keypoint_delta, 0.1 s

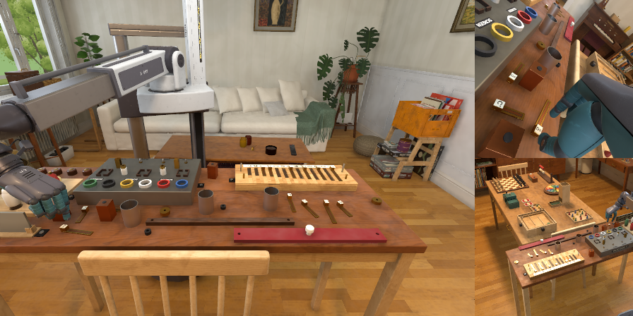R -428 374 440, 3 100 0, 99 -3 -14, 11, tips 15 26 122, 15 69 123, 7 36 87, -8 31 78, -18 32 70. Base. Camera 426, 1 44 90, 100 -2 0

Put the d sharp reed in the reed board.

R501521502496501499505501497t500500500i500500500m500500500r500500499l500500501 B500500500
